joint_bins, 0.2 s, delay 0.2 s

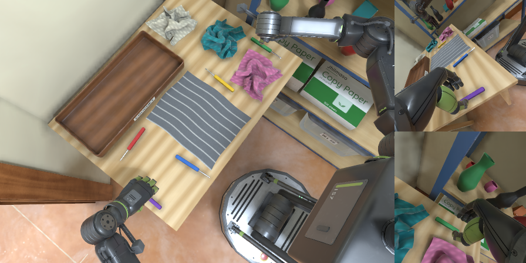R joints 79 56 -83 86 -128 106 -62, 510 -448 71, 1 0 -100, -3 -100 0, 34, tips 15 22 124, 21 71 126, 4 71 125, -12 72 122, -27 74 109. L joints 59 47 -50 76 101 -88 -70, 503 256 59, 0 0 -100, 4 100 0, 34, tips 15 -22 124, 21 -71 125, 4 -71 125, -12 -72 122, -28 -74 109. Torso joints 380. Base. Camera 375 176 933, 14 -21 -97, -81 -59 1

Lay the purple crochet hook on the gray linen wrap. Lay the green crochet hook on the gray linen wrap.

126 128 128 127 127 126 129 90 128 128 128 128 127 128 128 128 128 128 128 128 128 128 128 127 128 128 128 128 129 127 89 128 128 128 128 128 128 128 128 128 128 128 128 128 128 128 128 128 128 128
